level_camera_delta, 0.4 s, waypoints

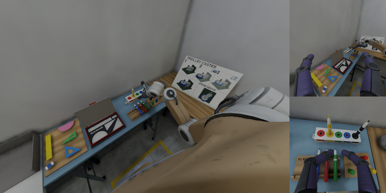R -13 526 518, -32 76 56, 80 -9 59, 20, tips 0 -19 146, 0 18 146. L -436 272 -13, 26 7 96, 96 -8 -25, 126, tips 0 75 146, 0 -74 147. Base. Head -37 46. Camera 1499, 0 72 69, 100 0 0

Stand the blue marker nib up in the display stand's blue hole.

R463515439462503465501i500500500 L499500500500500500500 B500500500 E500499
